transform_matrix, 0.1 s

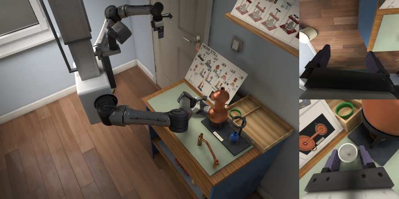R 640 -223 892, 74 -33 -59, -41 -91 0, 53. L 517 325 1190, 0 0 -100, 0 -100 0, 94. Base. Camera 78 -1116 2115, 15 67 -73, 95 -30 -8
right matrix: 0.538 -0.411 0.736 0.640 -0.240 -0.912 -0.334 -0.223 0.808 0.003 -0.589 0.892; gripper: 0.053
left matrix: 1.000 0.000 0.000 0.517 0.000 -1.000 0.000 0.325 0.000 0.000 -1.000 1.190; gripper: 0.094
base: 0.000 0.000 0.000

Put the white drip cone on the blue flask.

right matrix: 0.538 -0.411 0.736 0.640 -0.240 -0.912 -0.334 -0.222 0.808 0.003 -0.589 0.892; gripper: 0.038
left matrix: 1.000 0.000 0.000 0.516 0.000 -1.000 0.000 0.325 0.000 0.000 -1.000 1.190
